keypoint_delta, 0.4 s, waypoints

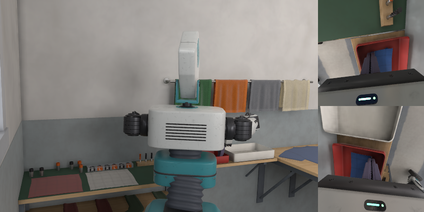R 418 583 1908, -9 97 23, 35 25 -91, 2. L 212 582 1831, -9 97 23, -34 -25 91, 3. Base. Camera 609, 0 13 99, 100 -2 0

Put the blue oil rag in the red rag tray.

R500500499494496516506504485 L500501498494496515505504486 B500500500
